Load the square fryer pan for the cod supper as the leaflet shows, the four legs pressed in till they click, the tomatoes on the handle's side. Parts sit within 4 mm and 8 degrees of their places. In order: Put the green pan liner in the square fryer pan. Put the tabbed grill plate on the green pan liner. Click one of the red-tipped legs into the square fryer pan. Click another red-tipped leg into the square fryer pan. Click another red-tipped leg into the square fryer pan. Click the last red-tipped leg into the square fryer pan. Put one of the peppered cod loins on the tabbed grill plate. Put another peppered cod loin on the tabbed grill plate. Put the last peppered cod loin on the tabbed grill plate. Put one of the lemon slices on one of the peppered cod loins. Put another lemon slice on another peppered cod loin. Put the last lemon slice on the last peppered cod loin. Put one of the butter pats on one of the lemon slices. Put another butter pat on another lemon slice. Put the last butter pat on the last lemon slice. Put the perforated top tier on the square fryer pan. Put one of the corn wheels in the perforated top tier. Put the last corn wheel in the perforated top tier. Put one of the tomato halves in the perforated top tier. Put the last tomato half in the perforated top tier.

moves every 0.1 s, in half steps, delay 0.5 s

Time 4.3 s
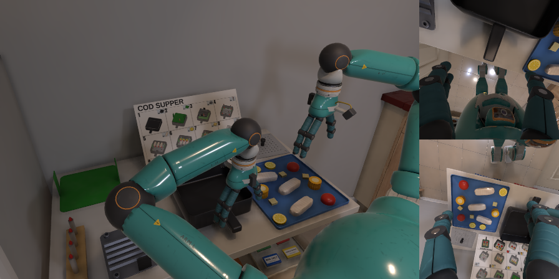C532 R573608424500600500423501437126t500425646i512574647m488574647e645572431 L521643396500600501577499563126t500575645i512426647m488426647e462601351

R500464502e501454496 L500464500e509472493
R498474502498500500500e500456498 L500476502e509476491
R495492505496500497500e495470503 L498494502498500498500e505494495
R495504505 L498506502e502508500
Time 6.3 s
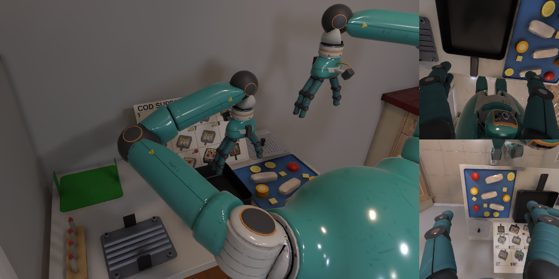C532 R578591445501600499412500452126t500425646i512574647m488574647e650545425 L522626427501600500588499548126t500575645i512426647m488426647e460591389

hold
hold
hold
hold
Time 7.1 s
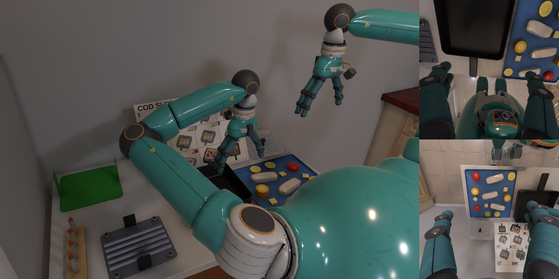C532 R579590443501600500412501452126t500425646i512574647m488574647e650545425 L522625426500600501588499548126t500575645i512426647m488426647e459591391

Rt500509499i500490499m500490499 L424506508502500512500t500491500i500511500m500511500e473454446
Rt500507500i500489500m500489500 L414508510502500514500t500493500i500511500m500511500e473472450
Rt500506500i500489500m500489500 L414508510502502514500t500494500i500511500m500511500e477490460
Rt500506500i500488500m500488500 L414510510500502514500t500494500i500511500m500511500e480486459
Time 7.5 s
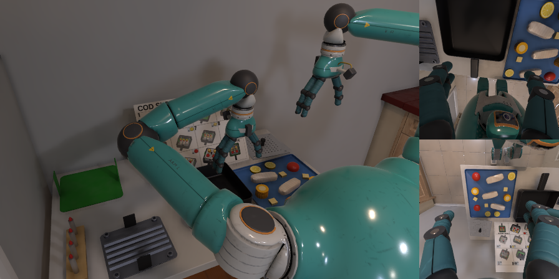C532 R579591444501600500412501452123t500429646i512569647m488569647e650545425 L520626427499600501588500548122t500570646i512431647m488431647e459590391

Rt500507500i500489500m500489500 L414508510502500514500t500494500i500511500m500511500e483486461
Rt500507500i500489500m500489500 L412508510504500515500t500493500i500511500m500511500
Rt500508500i500488500m500488500 L412510510502500514500t500492500i500511500m500511500
Rt500509500i500490500m500490500 L412508510502500516500t500491500i500512500m500512500
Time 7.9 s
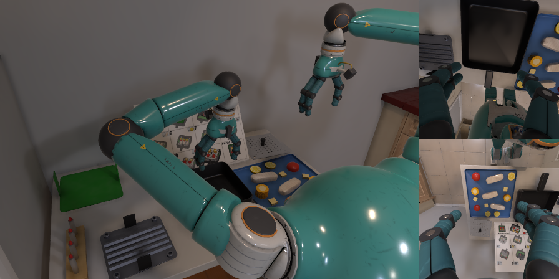C532 R579591444501600500412501452097t500441646i512555647m488555647e650545425 L503627429490599503588508548096t500559646i512445647m488445647e453582380

Rt500509500i500495500m500495500 L413508512502500516500t500491500i500512500m500512500
Rt500509500i500497500m500497500 L415508514502500514500t500491500i500512500m500512500
Rt500510500 L415508518502500514500t500491500i500513500m500513500
Rt500506499i500492499m500492499 L415506526502502514500t500489500i500511500m500511500
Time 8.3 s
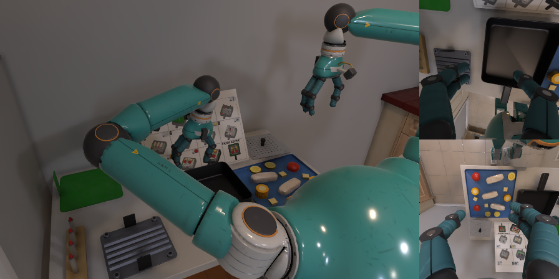C532 R579591444501600500412501452075t500449646i512542647m488542647e650544425 L483629431479598504587516547076t500551646i512458647m488458647e449581372

Rt500502500i500499500m500499500 L417506533502502514500t500488499i500506499m500506499
Rt500502500 L418506537502500512500t500487499i500504499m500504499
L421504541501500508500t500493500
L427502548501500506500t500493498i500507498m500507498e511502526
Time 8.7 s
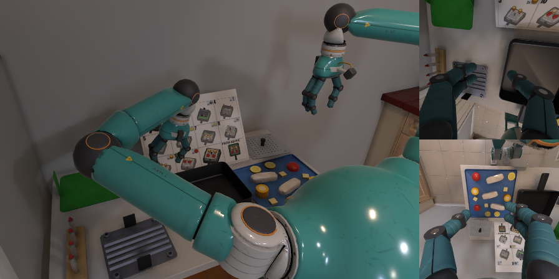C532 R579590444501600500412501452057t500460646i512534647m488534647e650544425 L464631434469595505584525548051t500540646i512472647m488472647e446583367

L428502554503500508500t500497500i500501500m500501500
L433500557503502508500t500493498i500503499m500503499
L435500558501502506500t500484495i500510497m500510497
L433504559501500506500t500500501i500499500m500499500
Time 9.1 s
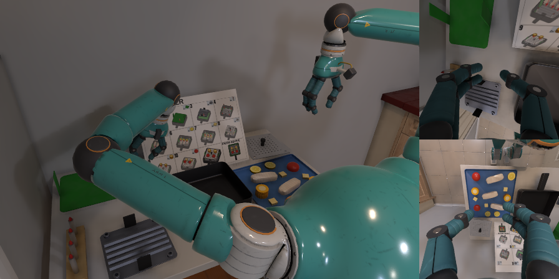C532 R579590444501600500412501452050t500465646i512532647m488532647e650544425 L445632442460592506582532548028t500526645i512481646m488481646e445585367

L437510560503500506500t500503502i500495502m500495502
L449524549503502506500
L460538539501502506500
L474550527501500506500
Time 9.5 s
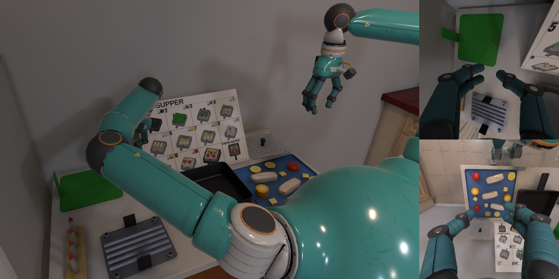C532 R579590444501600500412501452050t500466646i512533647m488533647e650544425 L429632454456590506581536547018t500520644i512484645m488484645e448587374

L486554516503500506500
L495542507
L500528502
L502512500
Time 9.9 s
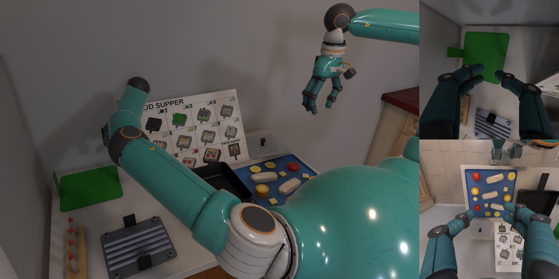C532 R579590444501600500412501452050t500466646i512533647m488533647e650544425 L416636465453588507579539547020t500519645i512482647m488482647e455591386

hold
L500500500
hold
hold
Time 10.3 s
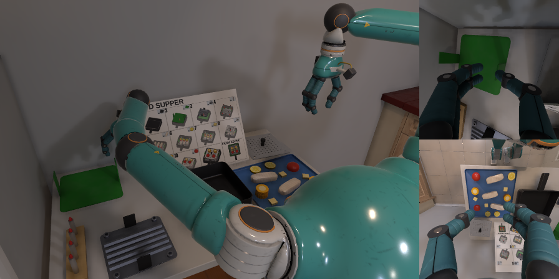C532 R579590444501600500412501452050t500466646i512533647m488533647e650544425 L413646468450586508578541548021t500519645i512482647m488482647e457597390

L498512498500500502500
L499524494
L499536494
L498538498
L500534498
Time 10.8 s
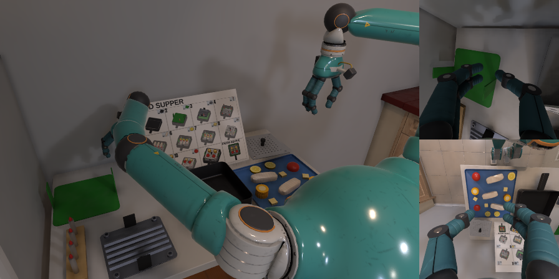C532 R579590444501600500412501452050t500466646i512533647m488533647e650544425 L413647468450586508578541548021t500519645i512482647m488482647e456598390

L500522500
L500512500
hold
hold
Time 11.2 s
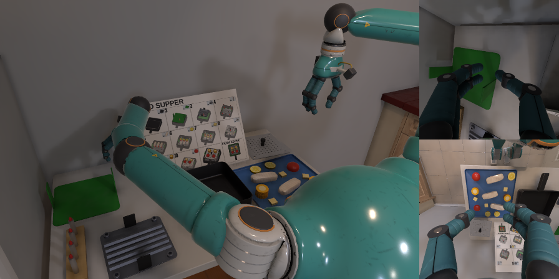C532 R579590444501600500412501452050t500466646i512533647m488533647e650544425 L413652467449586508578541548021t500519645i512482647m488482647e455600389

hold
L494498485495496509500
L490496470492494515500
L497498465494496511500
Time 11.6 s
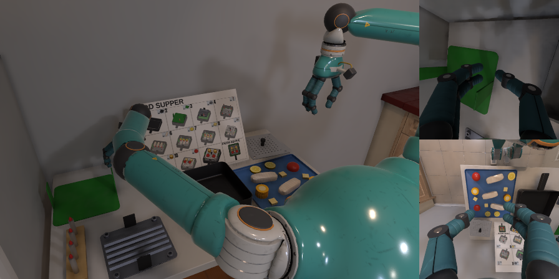C532 R579590444501600500412501452050t500466646i512533647m488533647e650544425 L413657467449586508578541548021t500519645i512482647m488482647e455602389

L505502462497498506500
L513504462
L515504464
L512506469
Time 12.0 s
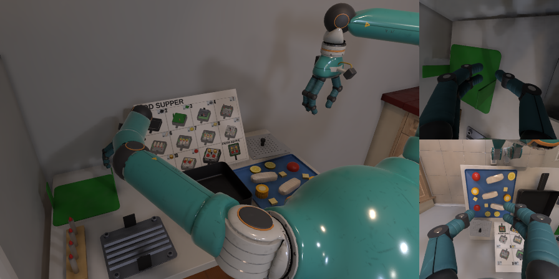C532 R579590444501600500412501452050t500466646i512533647m488533647e650544425 L412657465445584505575546548021t500519645i512482647m488481647e455602388

L512506475
L508502487
hold
L500500500
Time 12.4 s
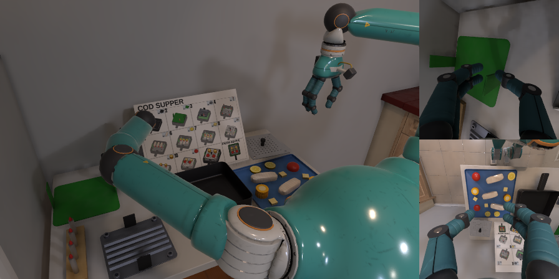C532 R579590444501600500412501452050t500466646i512533647m488533647e650544425 L414657456442581503572550548021t500519645i512482647m488481647e450600382

hold
Lt500497500i500505500m500505500
Lt500496500
Lt500496500i500506500m500506500
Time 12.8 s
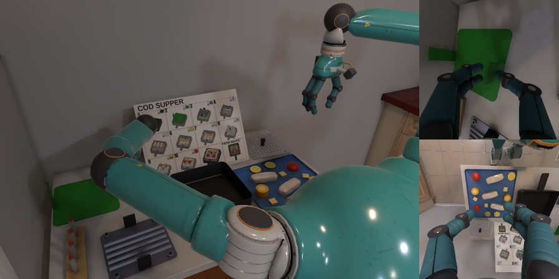C532 R579590444501600500412501452050t500466646i512533647m488533647e650544425 L416658452442582503572550548021t500519645i512482647m488481647e447599377

Lt500496501i500506500m500506500
Lt500496501i500506500m500506500
Lt500495500i500506500m500506500
Lt500499500i500506500m500506500
Lt500493497i500504498m500504498
Lt500482491i500512493m500512493
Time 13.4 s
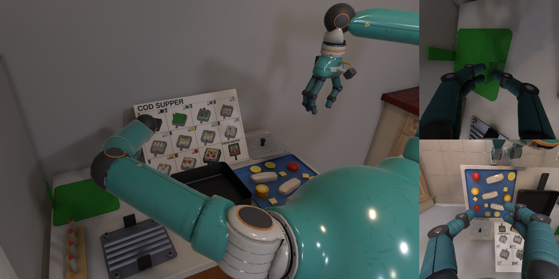C532 R579590444501600500412501452050t500466646i512533647m488533647e650544425 L416658452442582503572550548012t500515645i512487647m488487647e447599377

Lt500472483i500520488m500520488
L500496500t500470481i500522487m500522487
L500478500t500472483i500522488
L502456500t500473484m500522488
L510428497t500474484
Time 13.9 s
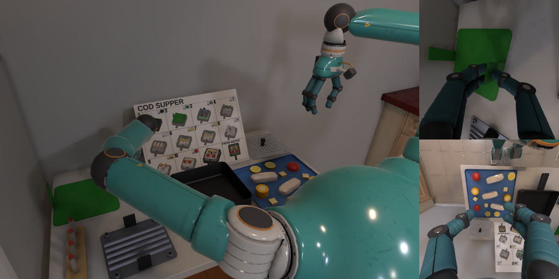C532 R579590444501600500412501452050t500466646i512533647m488533647e650544425 L416658452442582503572550548004t500513646i512492647m488492647e447599377

L521410493i500523487
L547418482
L574438474498498502500
L589468468
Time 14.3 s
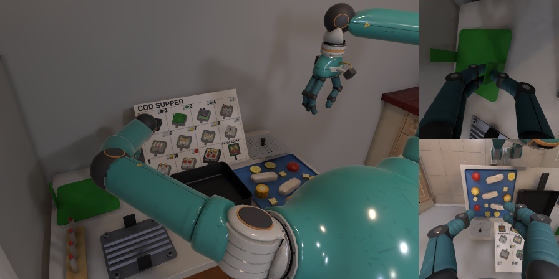C532 R579590444501600500412501452050t500466646i512533647m488533647e650544425 L416657452443582503572549548000t500509644i512493646m488493646e447598376

L599488468e503480494
L603498472e507484505
L606498481e517478521
L608500491e531464535
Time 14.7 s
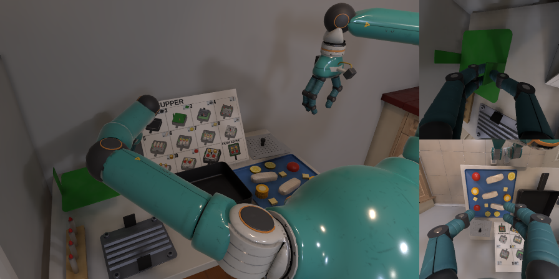C532 R579590444501600500412501452050t500466646i512533647m488533647e650544425 L421640450443582503573549548000t500509644i512493646m488493646e447590374

L611502499e544454545
L612498510e555452552
L609502515e565456558
L606500519500498500500e569466558
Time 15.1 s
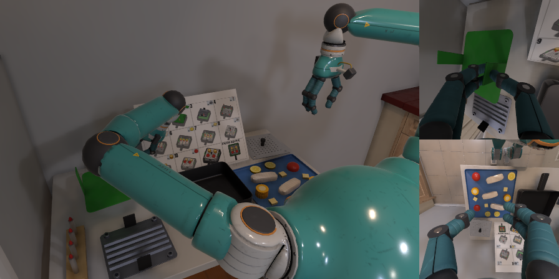C532 R579590444501600500412501452050t500466646i512533647m488533647e650544425 L442635443442581503572550548000t500509644i512493646m488493646e447586373

L608498519e575468557
L609498517e581470554
L607498517t500475485i500524486e580484552
L606498519e584484546
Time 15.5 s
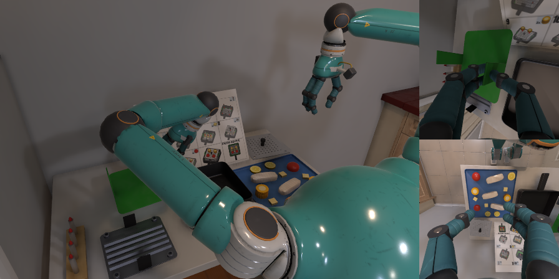C532 R579590444501600500412501452050t500466646i512533647m488533647e650545425 L466635443442581502572550548000t500509644i512493646m488493646e457577382

Re500500500 L606500519e593484541
L600498518e588490535
L589500515
L565496511
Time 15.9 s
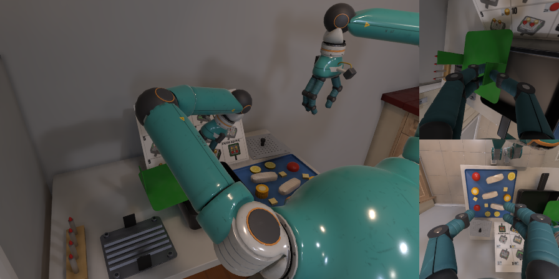C532 R579590444501600500412501452050t500466646i512533647m488533647e650544425 L490635447442581502571550549000t500509644i512493646m488493646e473569394

L537500507
L516500502
hold
hold
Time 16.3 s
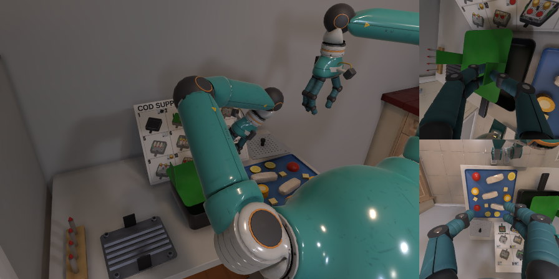C532 R579591444501600500412501452050t500466646i512533647m488533647e650544425 L514635450442582501571550549000t500509644i512493646m488493646e492567403

hold
hold
L502514498497500506500
L502530498495502509500
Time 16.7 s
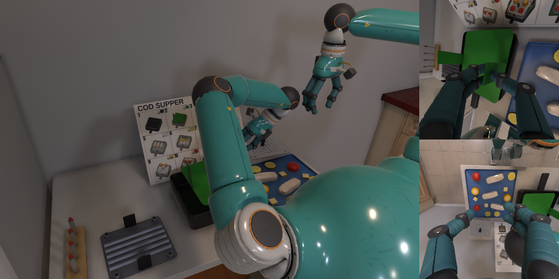C532 R579590444501600500412501452050t500466646i512533647m488533647e650544425 L524635452442582502572550549000t500509644i512493646m488493646e500568406

L502542498494502511500
L502548498497502510500
L502550500
L502548500
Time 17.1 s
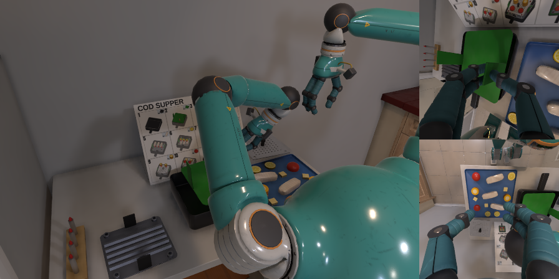C532 R579590444501600500412501452050t500466646i512533647m488533647e650544425 L524635452442582502572550549000t500509644i512493646m488493646e500568406

L500546500t500475486i500525485
L500544498
L500536500
L500526500
